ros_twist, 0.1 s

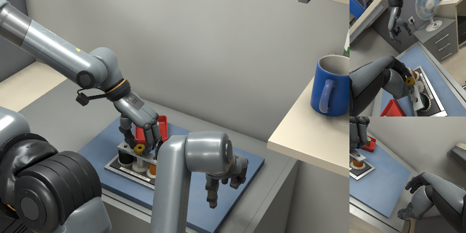R 434 -337 117, 1 0 -100, 100 -6 1, 60, tips 17 9 124, 27 85 125, 6 85 125, -13 40 67. L 497 -93 103, 0 -1 -100, -4 100 -1, 19, tips 17 -30 123, 25 -67 125, 6 -63 123, -14 -43 56. Camera -315 -601 885, 72 37 -59, 46 -89 1

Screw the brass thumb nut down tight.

right_twist: {linear: {x: 0.000, y: 0.000, z: 0.000}, angular: {x: 0.00, y: 0.00, z: 0.00}}
right_gripper: {position: 0.060}
right_thumb: {thumb_x: 0.000, thumb_y: 0.000, thumb_z: 0.000}
right_index: {index_x: 0.000, index_y: 0.000, index_z: 0.000}
right_middle: {middle_x: 0.000, middle_y: 0.000, middle_z: 0.000}
right_ring: {ring_x: 0.000, ring_y: 0.000, ring_z: 0.000}
left_twist: {linear: {x: 0.000, y: 0.000, z: 0.000}, angular: {x: 0.02, y: 0.01, z: -0.79}}
left_gripper: {position: 0.004}
left_thumb: {thumb_x: 0.000, thumb_y: 0.000, thumb_z: 0.000}
left_index: {index_x: 0.000, index_y: 0.000, index_z: 0.000}
left_middle: {middle_x: 0.000, middle_y: 0.000, middle_z: 0.000}
left_ring: {ring_x: 0.000, ring_y: 0.000, ring_z: 0.000}
